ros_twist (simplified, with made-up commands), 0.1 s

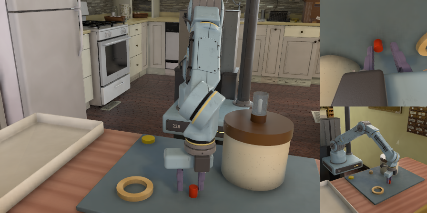R 668 139 844, -1 0 -100, 35 -94 -1, 35. Camera 1270 251 1249, -89 -30 -34, -32 95 0

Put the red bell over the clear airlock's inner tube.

twist: {linear: {x: 0.000, y: -0.001, z: -0.005}, angular: {x: 0.00, y: 0.00, z: 0.00}}
gripper: {position: 0.018}
